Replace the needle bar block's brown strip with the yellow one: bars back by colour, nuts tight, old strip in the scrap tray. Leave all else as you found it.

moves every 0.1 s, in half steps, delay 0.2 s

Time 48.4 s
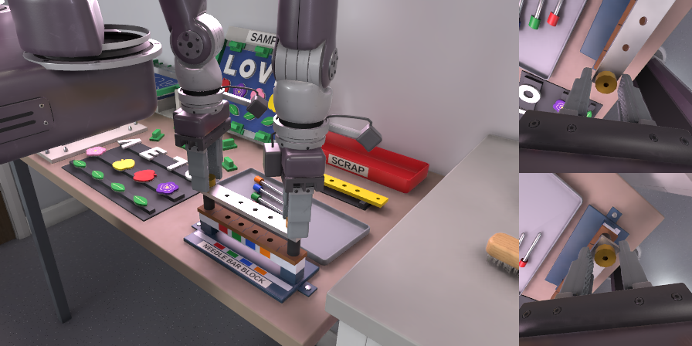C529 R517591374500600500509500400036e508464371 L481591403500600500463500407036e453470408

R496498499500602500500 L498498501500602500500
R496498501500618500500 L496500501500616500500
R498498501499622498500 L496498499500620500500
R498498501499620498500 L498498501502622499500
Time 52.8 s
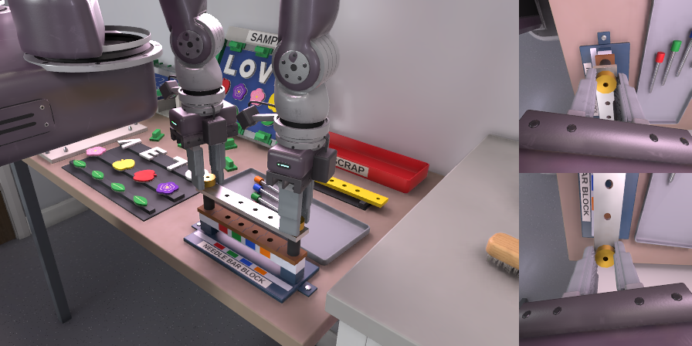C529 R517590374499600500537500593025e509464371 L481591403500600500576500565026e453470408

R498498501500382500500 L494498502499380503500
R498498501500380500500 L494498502498380501500
R498498501500382500500 L494498502498382501500
R499498503502388499500 L494498502498386501500
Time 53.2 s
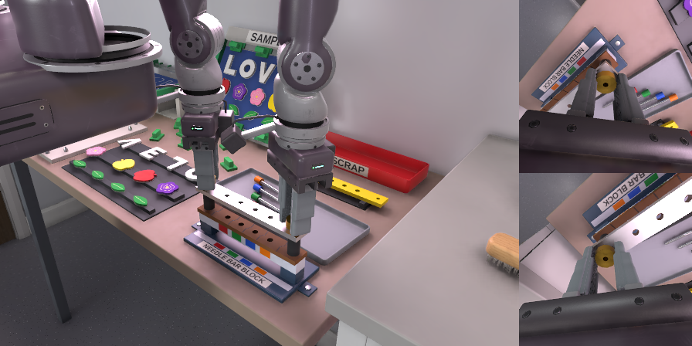C529 R517590373500600500450500587025e509464371 L482591403500600500496500600026e453470408

R499498503500390500500 L494498500496388501500
R498498501500386500500 L496498499496386499500
R498498501500384500500 L496498499497382499500
R498498501500382500500 L496498499498380501500
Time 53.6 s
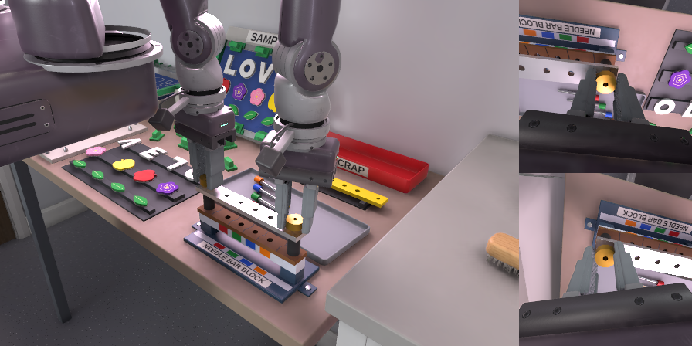C529 R517590374500600500400500508025e508464371 L481591403500600500415500553026e454469408

R498498501502382499500 L496498499498380501500
R498498501502382499500 L496498499497380499500
R498498501500382500500 L496498499500382500500
R498498501502380499500 L496498501500380500500
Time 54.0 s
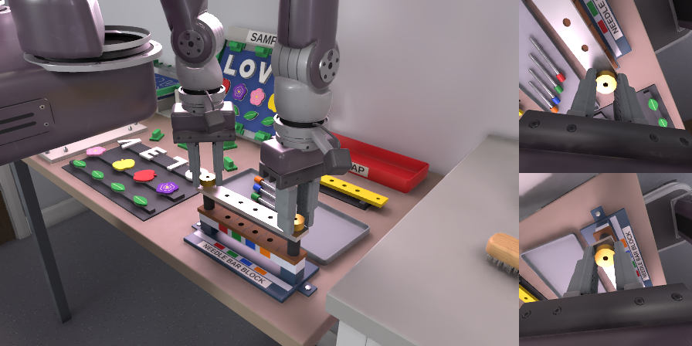C529 R517590374500600500431500428024e508464371 L481591403500600500405500467026e454469408

R498498501502392499500 L498498501498390501500
R498498501500436500500 L498498501500434500500
hold
hold
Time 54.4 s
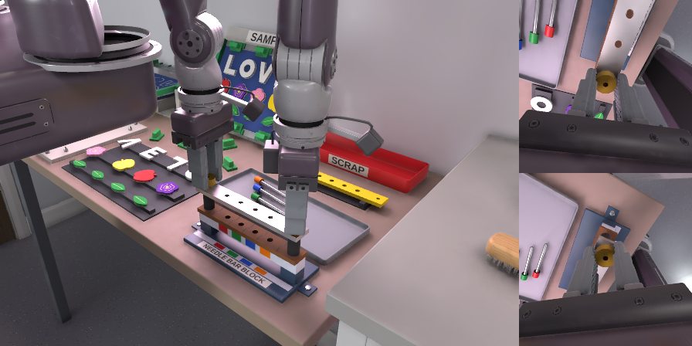C529 R517590374500600500506500400024e508464371 L481591403500600500459500409026e454469408

R498498501500500500512 L498498501500500500510
hold
R496498499
hold
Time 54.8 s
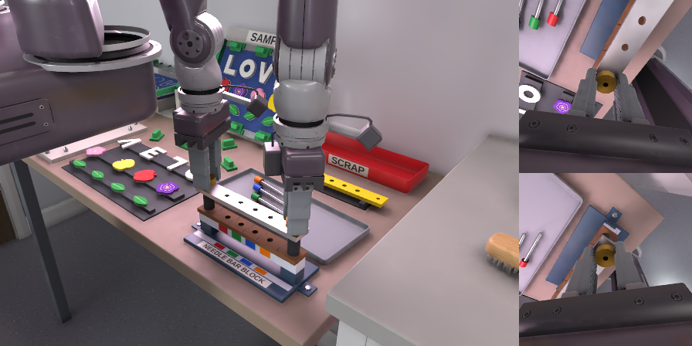C529 R517590374500600500510500400036e508464371 L481591403500600500462500407036e454469408

hold
R497498499500532500500 L498498501500532500500
R498498501500580500500 L498500501500580500500
R498498501500610500500 L498500501500610500500
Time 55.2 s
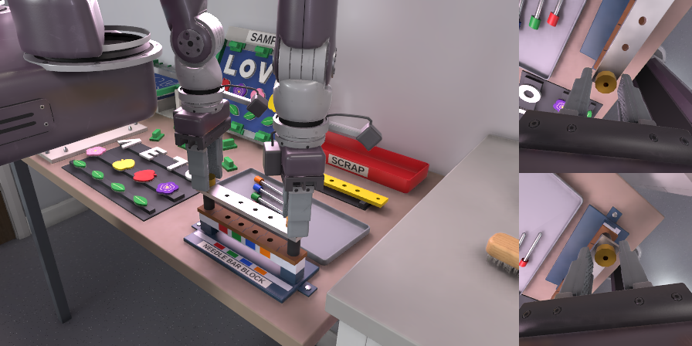C529 R517590374500600500507500400036e508464371 L481591403500600500460500408036e454469408

R498498501500620500500 L497498499501618497500
R496498499500620500500 L497498499501620497500
R496498499500618500500 L496498501500620500500
R497500499497618499500 L496498501501618502500
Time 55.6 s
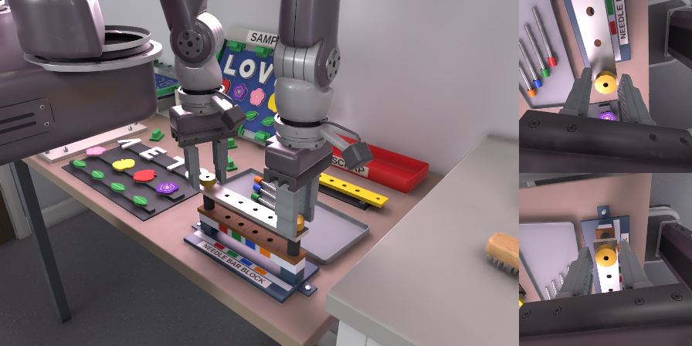C529 R517590374500600500424500435036e509464371 L481591403500600500403500477036e454469408

R498500501498618501500 L498498501502618499500
R496498501500618500500 L497500499502620499500
R498498501499618498500 L497500499500620500500
R497498499499618498500 L498498501500620500500
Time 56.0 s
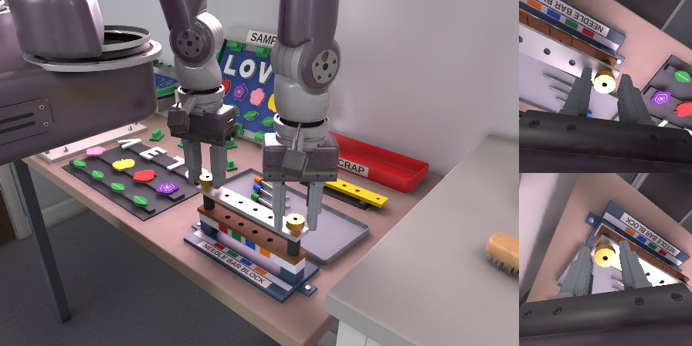C529 R517590374500600500400500508036e508464371 L481591403500600500415500552036e454469408

R497498499498618501500 L498498501502620499500
R496498501498616501500 L498498501502620499500
R499498503500618500500 L498498501500620500500
R498498501500620500500 L498498501500620500500
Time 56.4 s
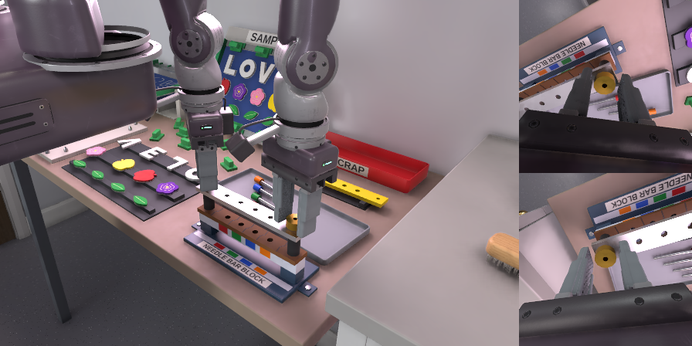C529 R517590373500600500444500583036e510464371 L481591403500600500487500599036e454469408

R497498499500618500500 L496498499502618499500
R498498501500618500500 L497498499502620499500
R498498501499618498500 L498498501502620499500
R498498501499618498500 L498500501502620499500
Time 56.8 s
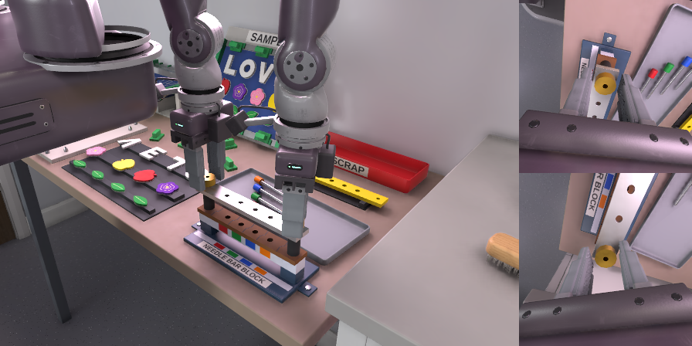C529 R517590374500600500529500596036e509464371 L481591403500600500570500572036e454469408

R498498501500620500500 L498500501500620500500
R498498501500620500500 L498498501500620500500
R498498501500618500500 L498498501502620499500
R498498501500618500500 L497498499501620497500
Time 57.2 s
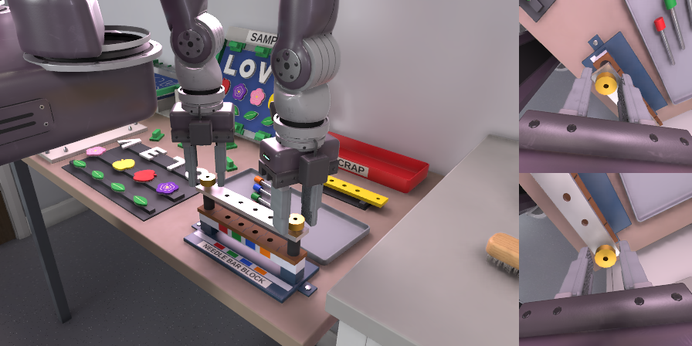C529 R517590374500600500593500536036e508464371 L481591403500600500599500490036e454469408

R498498501500618500500 L497498499500620500500
R497498499498618501500 L498498501500620500500
R497498499498618501500 L498500501502620499500
R498498501499586498500 L496500501502588499500
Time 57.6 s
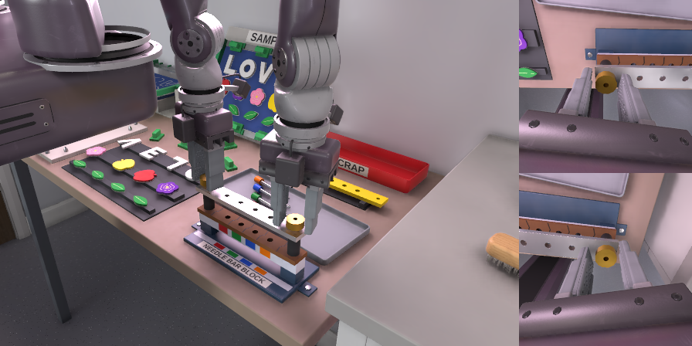C529 R517590374500600501586501450036e509464371 L481591403500600500554500416036e454469408

R498498501499538498464 L496498499500540500464
R496498499500508500500
R496498501
hold
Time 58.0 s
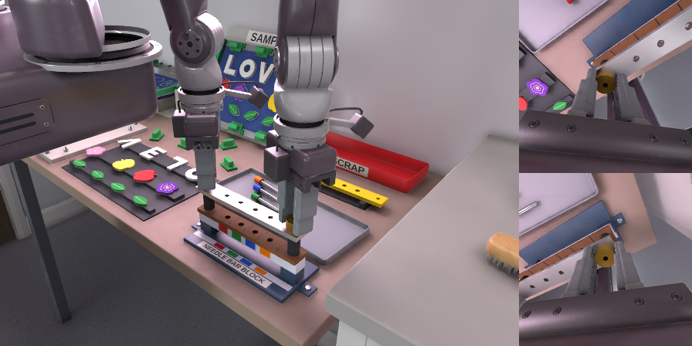C529 R517590374500600500551500414026e508464371 L481591403500600500505500400025e454469408

L498498501
R496498501500468500500 L498498501499468498500
R496498501500420500500 L498498501499420498500
R496498501500390500500 L498498501498390501500
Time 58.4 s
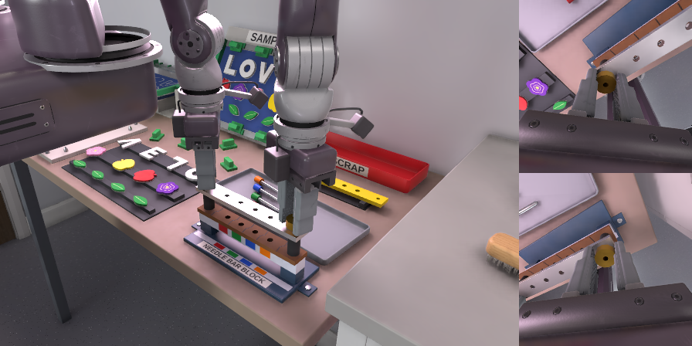C529 R517590374500600500558500419026e508464371 L481591403500600500514500401024e454469408

R496498501500382500500 L498498501498382501500
R496498501500380500500 L497498503498380501500
R496498501501382502500 L497498503499382498500
R496498501501380502500 L497498503500380500500
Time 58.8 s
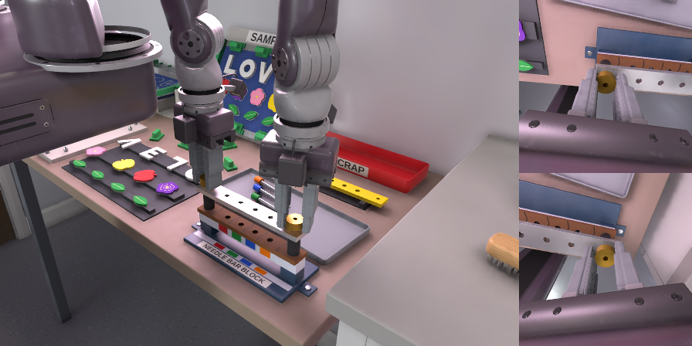C529 R517590374500600500598500480026e508464371 L481591403500600500577500437024e454469408

R496498501502380499500 L497498503500378500500
R498498501503382501500 L497498503500380500500
R498498501501382502500 L497498503498382501500
R498498501500382500500 L497498503498380501500
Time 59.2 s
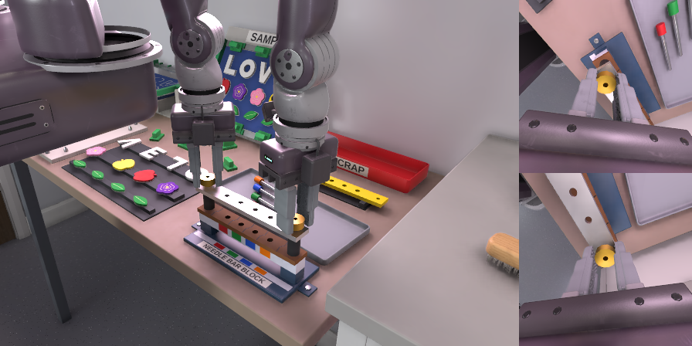C529 R517590374500600500569500573026e508464371 L481591403500600500595500532024e455469408

R498498501500382500500 L495498504500380500500
R498498501500382500500 L494498502498380501500
R498498501500382500500 L494498502498380501500
R498498501502382499500 L494498502498380501500
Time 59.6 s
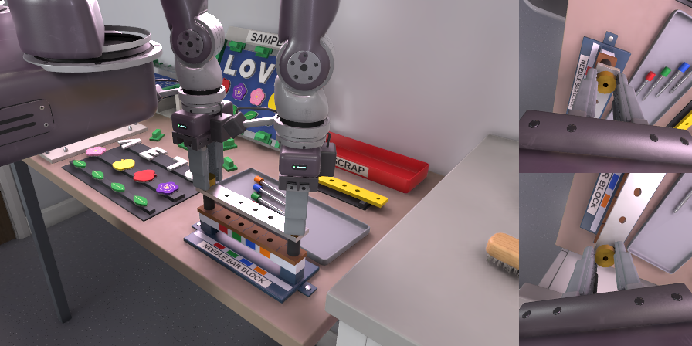C529 R517590374500600500497500600026e509464371 L481591403500600500544500590024e455469408

R498498501502382499500 L494498502498382501500
R498498501500384500500 L494498502498384501500
R498498501500384500500e499500498 L494498502497382499500
R496498501502386499500 L496498501497384499500
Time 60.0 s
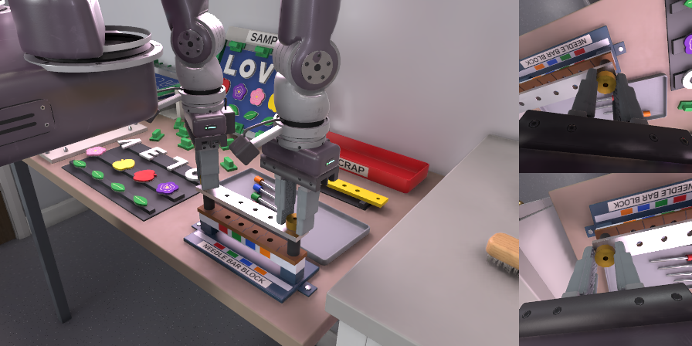C529 R517590374500600500414500551026e507464371 L481591403500600501448499585024e455469408

R496498501500384500500 L496498501498382501500
R496496501502382499500 L496498499497382499500
R496496501502380499500 L496498499497380499500
R496496501500382500500 L496498499498380501500
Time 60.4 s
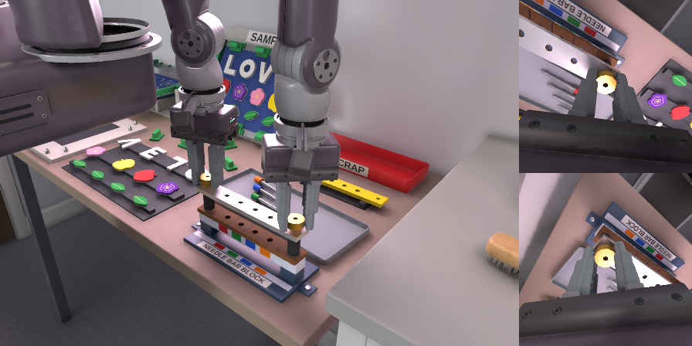C529 R517590374500600500406500466026e508464371 L481591403500600500401500514024e456468408

R496496501500382500500 L496498501498380501500
R496496501502382499500 L496498501497380499500
R496496501501382502500 L496498501497380499500
R496494501501408502500 L498496501498406501500
